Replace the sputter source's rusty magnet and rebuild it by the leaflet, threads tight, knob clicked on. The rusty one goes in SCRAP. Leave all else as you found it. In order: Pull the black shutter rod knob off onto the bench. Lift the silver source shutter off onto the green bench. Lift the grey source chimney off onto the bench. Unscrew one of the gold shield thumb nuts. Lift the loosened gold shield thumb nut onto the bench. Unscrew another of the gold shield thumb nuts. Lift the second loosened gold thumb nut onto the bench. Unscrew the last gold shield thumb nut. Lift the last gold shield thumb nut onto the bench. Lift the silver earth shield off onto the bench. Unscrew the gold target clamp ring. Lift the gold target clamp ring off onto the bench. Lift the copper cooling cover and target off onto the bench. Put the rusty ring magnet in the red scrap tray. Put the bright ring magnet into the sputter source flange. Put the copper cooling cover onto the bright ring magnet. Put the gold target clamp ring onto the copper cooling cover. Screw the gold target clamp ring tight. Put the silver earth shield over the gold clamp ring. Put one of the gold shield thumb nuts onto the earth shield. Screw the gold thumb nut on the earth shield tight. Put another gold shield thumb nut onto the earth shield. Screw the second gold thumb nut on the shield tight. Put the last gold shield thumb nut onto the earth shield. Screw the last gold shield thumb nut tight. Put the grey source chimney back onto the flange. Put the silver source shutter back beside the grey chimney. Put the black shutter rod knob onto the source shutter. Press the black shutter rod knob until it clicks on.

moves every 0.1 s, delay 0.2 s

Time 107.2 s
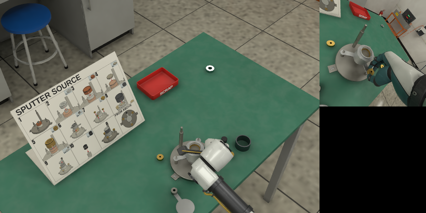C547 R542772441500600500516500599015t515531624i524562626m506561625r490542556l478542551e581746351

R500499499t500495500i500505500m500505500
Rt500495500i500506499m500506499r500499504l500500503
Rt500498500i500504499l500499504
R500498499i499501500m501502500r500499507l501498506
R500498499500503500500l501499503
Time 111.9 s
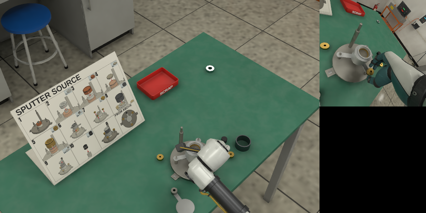C547 R543772441499600500535501594027t515526624i524568625m506568625r490540562l478540555e578746352

R499498499501533499500r500500502l500500502
Rr500500502
Rl500500502
Rt500504500i499495500m500495500l501499502
hold
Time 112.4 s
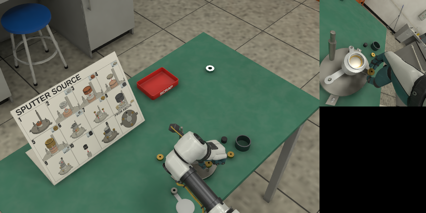C547 R542772441500600500579500561027t515526624i524568625m506568625r490540565l478540558e560742356

Ri500494500m500495500
Rt500503501m500495500
Rt500499500i500499499m500499499
Rt501505498i499496498m500497498l500500499
Rt501512496i499494498m500495497r500500497l500500497
R499498498500501500500t501511497l501500497
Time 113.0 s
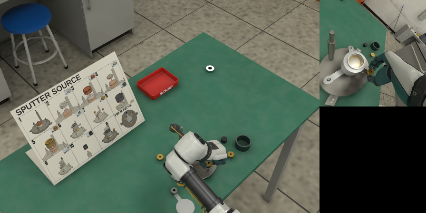C547 R542772441500600500579500561019t515529624i524563625m506563625r490540566l479539560e560742356

R500497498500500500500m500494498r500500497
R500496499500494500500i499493498r500500497l501501498
R500496499500486500500t501510497l500500498
R500496499500473500500r500500497l500500498
R500496499500462501500t501511497i498493498r500500497l500500498
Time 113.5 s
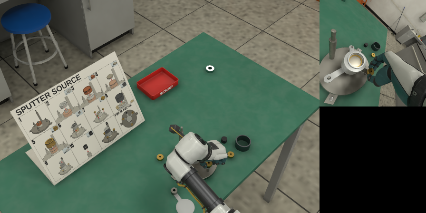C547 R542772441501600500576500565017t516531624i524562625m507562625r491540561l479540556e561743356

R500496499500456501500t501512496l500501498
R499496499500457500500t501514496i498492498m499493497r499501498l500501498
R499494498501472500500
R499495498l500501499
R499497499r500501499l500501499
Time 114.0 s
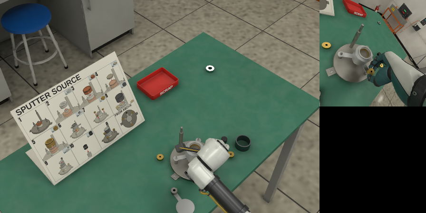C547 R542771441501600500519500598016t516531624i524562625m506562625r490541558l479540552e578746352

hold
R500498499500500500500
Rr500502499
R501497499
R501491499
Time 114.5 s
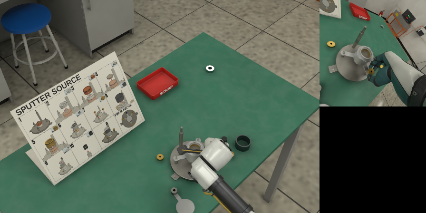C547 R542770441500600500515500599016t516531624i524562625m506562625r490542557l478542551e581746352

R503486497500501500500
R512495490500504500500
R523510484500508500500
R529521481500509500500t500514496
R527524482500508500500
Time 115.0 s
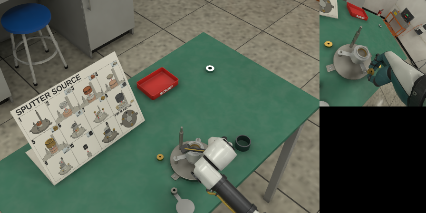C547 R546769439500600500519500598016t516531624i524562625m506562625r490543556l478542551e584745352

R517525488500505500500
R506524494500503500500
R500518498
R499511499
R499504500
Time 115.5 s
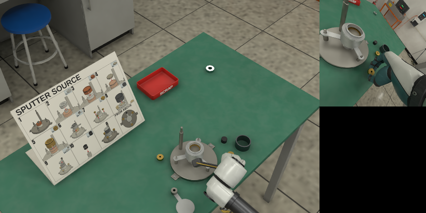C547 R555781433500600500529500596016t514531624i524562625m506562625r490543556l478542551e595746344

hold
hold
hold
hold
hold
R499499500
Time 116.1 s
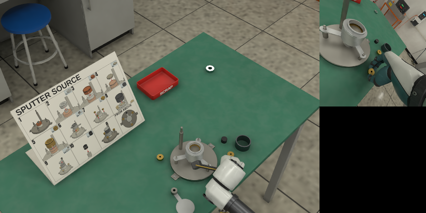C547 R555784433500600500529500596016t514531624i524562625m506562625r490543556l478542551e594747343

hold
hold
hold
Rt501507498i499496499m500497499
R499498499t500499500i500499500m500499500
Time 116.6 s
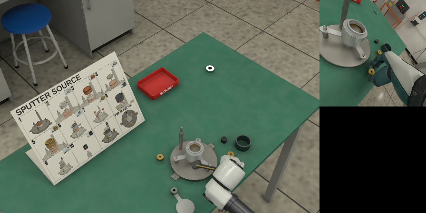C547 R555784433500600500529500596016t514531624i524562625m506562625r490543556l478542551e594747343

Rt500498500i500502500m500502500
Rt500496500i500504500m500504500
Rt500494500i500509500m500508500r500499502l500499501
Rt501494500m500508500r500497503l500499504
Rt501497500m501505500r500499505l500499503
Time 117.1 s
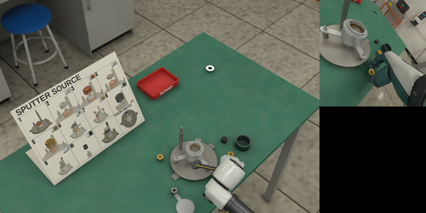C547 R555784433500600500529500596023t514527624i524565626m506565625r490543556l478541551e594747343

R500497499t501495500i500505499m501505500r500499503l501499505
R500488499t500484501i500516500m500516501r500500502l501499504
R499479500t500481500i500519500m500519500r500500502l501499504
R498473500r500500502l500500502
R497472501500499500500t500493500r500500502
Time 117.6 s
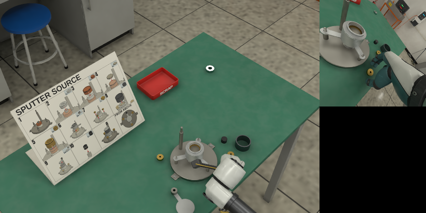C547 R555781433500600500529500596054t515513625i524582626m506582626r490541561l479539558e594747344

R492475506500498500500r500500502l500500501
R487479511500497500500r500500502
R482482513500497500500r500500502
R481484514500496500500
R481484514500496500500
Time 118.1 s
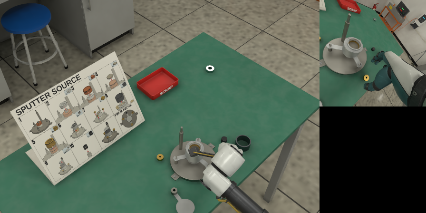C547 R551769436500600500526500597074t515502625i524591625m506591625r490541565l479539560e592745349

R481484515500496500500
R481484514500496500500
R481485514500496500500
R482485514500496500500
R481484514501496500500
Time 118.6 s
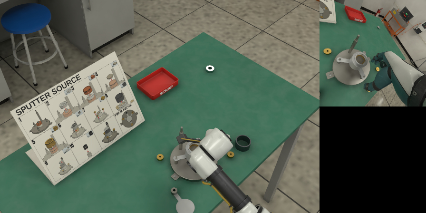C547 R541762444500600500519500598074t515502625i524591625m506591625r490541566l479539560e579743357

R481485514501496500500
R483488513500497500500
R487498509500498500500
R493510505
R497519501501499500500
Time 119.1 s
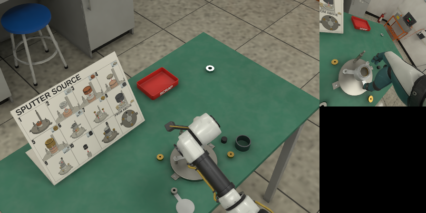C547 R532756452500600499513501599074t515502625i524591625m506591625r490541566l479539560e567739363

R499521499t500504500i500495500m500495500
R500521498
R500517499t500504500i500495500m500495500
R500510499t500504500i500495500m500495500
Rt500504500i500495500m500495500
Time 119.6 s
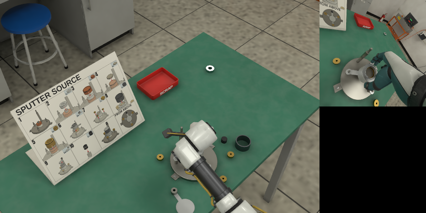C547 R531766453500600500512500599066t515505625i524587625m506587625r490541566l479539560e565740361

Rt500504500i500495500m500495500
Rt500499500i500495500m500501500
Rt500503500i500499500m500499500
Rt500511500i500496500m500495500r500500498l500500498
Rt501518499i499493500m500492499r500500497l501500497
Rt501518498i499492499m500492498
Rt501518498i499491499m500491498r500500497l501501497
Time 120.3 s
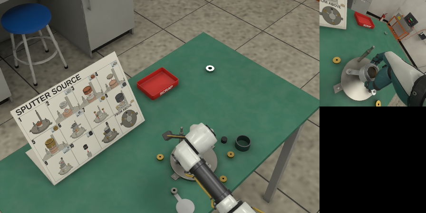C547 R531768453500600500512500599058t515509625i524582625m506583625r490541565l479539559e566741360

Ri499490499r500500497
Rl500500498
Ri499491499r500500497l500500498
hold
R501497498r500501497l500501498
hold
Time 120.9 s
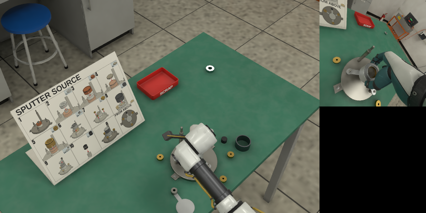C547 R531768453500600500512500599056t515510625i524581625m506582625r490541560l479540554e566741360

hold
Rr499501499l500501499
hold
R500494498
R500486498
R500479499
R500475499
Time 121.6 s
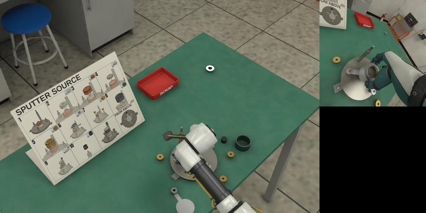C547 R531768453500600500512500599056t515510625i524581625m506582625r490542556l478542552e566741360

R500474499
R499471499
R493475494
R481485486500502500500
R469497477500503500500
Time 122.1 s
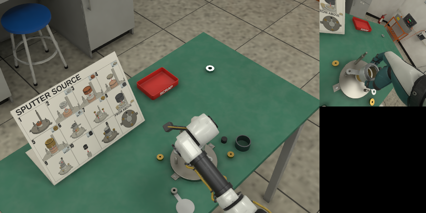C547 R531756453500600500512500599056t515510625i524581625m506582625r490542556l478542552e565738363

R461507472500504500500
R457512471500504500500
R456514473500504500500
R456514477500504500500
R453514480500504500500
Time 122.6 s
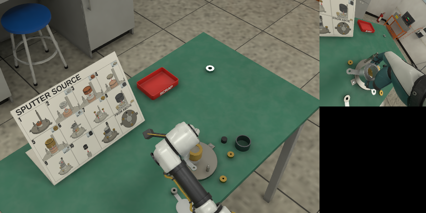C547 R515756442500600500517500599056t515510625i524581625m506582625r490542556l478542552e549740355

R451514485500504500500
R450513489500504500500
R450514491500504500500
R452515493500504500500
R462518494500503501500
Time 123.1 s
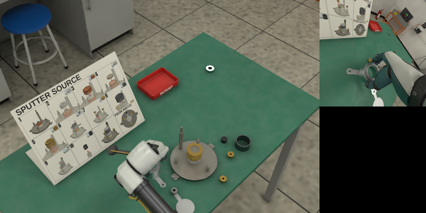C547 R490764433500600500524500597056t515510625i524581625m506582625r490542556l478542552e530736346

R478522496
R493522497
R499516498
R501508499
hold
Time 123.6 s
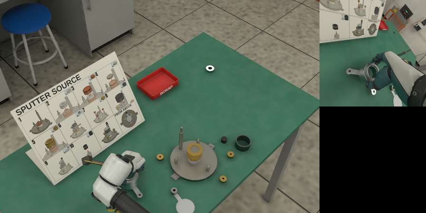C547 R474775431500600500528500596056t515510625i524581625m506582625r490542556l478542552e521728347

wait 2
Rt500509500i500495500m500495500
Rt499500500i500499500m500499500
Rt500498500i500502500m500502500
Rt500497500i500504500m500504500
Rt500493500i500510500m500509500r500499502l500499501
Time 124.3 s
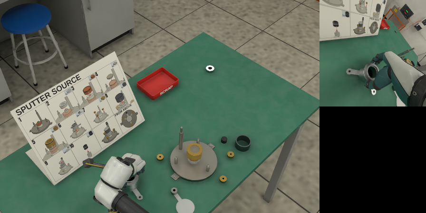C547 R474778431500600500528500596058t515509625i524581625m506583626r490542556l478542552e522728347

Rm500507500r500499504l501498503
Rt500497500i500505500l500499502
R500496499r500499506l501499505
R500488498
R501478499500501500500t500503500i500496500m500495500r500500505l501499505
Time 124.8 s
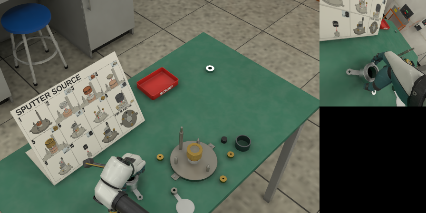C547 R475778431500600500528500596075t515502625i524592626m506591625r490541560l478540554e522728347

R505473501500502500500
R513472504500505499500t500503500i500496500m500496500l500500501
R529480509500509499500t500503500i500497500
R542488515500513500500t500503500
R551492518500516500500t500505500i499497500m500496499r500500499
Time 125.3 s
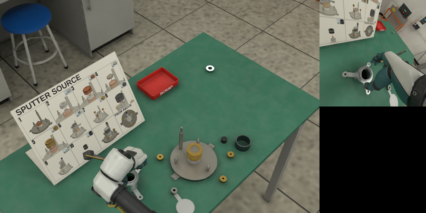C547 R477768432500600500532500595067t515504625i524588626m506587625r490541566l479539560e521728348

R551492518500516500500t500501500i499500500m500499500r500499500
R550493517500516499500t500508500i500496500m500496500r500500499l500500499
R550492517501516499500t500499500i500501500m500502501r500500501l501500500
R550492517500516499500m500502500l500500501
R549492516500516500500i500502500l500500501
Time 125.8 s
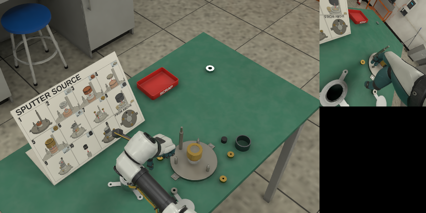C547 R499764441500600500553501585061t515509625i523585626m506584625r490540566l479539559e532731355

R549491517500516500500
R546494516500515499500
R532503511500510499500r500500499
R514514504500505500500t500504500i500496500m500495500
R504518499
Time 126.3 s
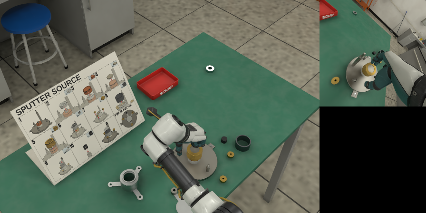C547 R527761451500600500577500564062t515508625i523585626m506586625r490540567l479539560e544731365

R501516498i500496500m500495500
R500509498t500503500i500495500m500495500
Rt500504500i500495500m500495500
Ri500500499m500500499
Rt500499500i500499500m500499500
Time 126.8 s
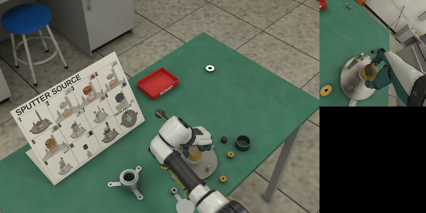C547 R531769453500600500580500560054t515511625i523581626m506580625r490540566l479539560e547732365

Rt500510499i500494500m500494499r500500499l500500499
R499498499t501521496i499488499m500489498r500500497l501500497
Rt502529493i499485497m500485496
Rr500500497l501501497
Rt502529493i498483497m500483496r500500497
Rl500500498
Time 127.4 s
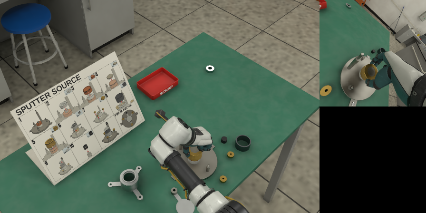C547 R531769453500600500580500560047t515516624i524579625m506578625r490540563l479539557e547732365

Rr500500497l500500498
hold
R499498499500498500500r500501497l500501498
R499498499500488500500
R499498499500477500500r500501498l500501498
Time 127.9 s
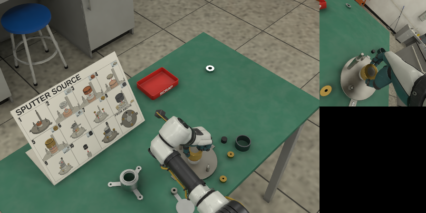C547 R531769453500600500580500560047t515516624i524578625m506578625r490540559l479540554e547731366

R499498499501471500500
R499498499501470500500
R498498499500470501500t496529493m500485496r499501499l500501499
R498498499500472501500t496522495i500487498m500489497r500501499
R498497499500481500500t500507499i500496499m500496499r501500500l501500500
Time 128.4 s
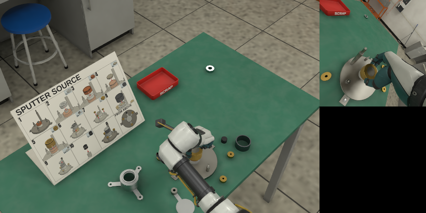C547 R532769453501600500554500584047t519515625i523578625m506577625r490541557l478541552e555738361

Rt504499500i499501500m500501500r500499501l500499501
Rt504497500i499503500m500502500
Rt503495500i499505500m500504500
Rt500492500i500509500m501508500r500500503l500500502
Rt498495500i501505500m501507499r500499504l500500503
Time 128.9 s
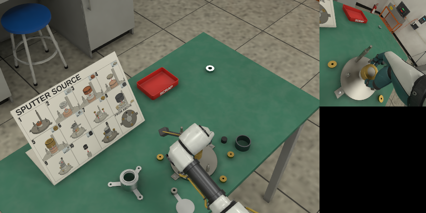C547 R531769453501600500529500596051t518513624i523580625m505580626r490541557l478541552e561740360

Rt497498500i501501500m501503500l500500503
Rr500500505l501498505
R501498498m500499500l501498503
R501498498r500501503l501499503
R501499499t499501500r500500502
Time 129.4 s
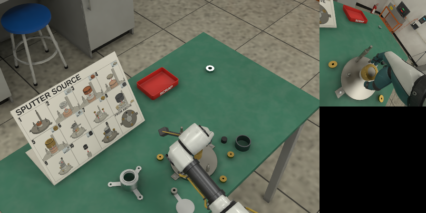C547 R531769453500600500529500596064t516507624i523586625m506587625r490540562l478540556e561740360

hold
hold
hold
R487498495
R474499491
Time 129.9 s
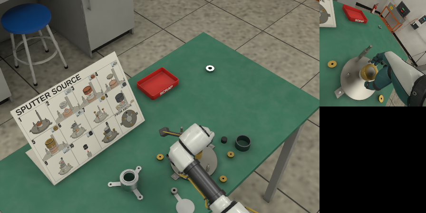C547 R531769453500600500529500596063t515508624i523586625m506586625r490540566l479539559e561740360

R469500484
R473499478m501496500
R485499469m500491500
R500500464m499488500
R516500468m497488499
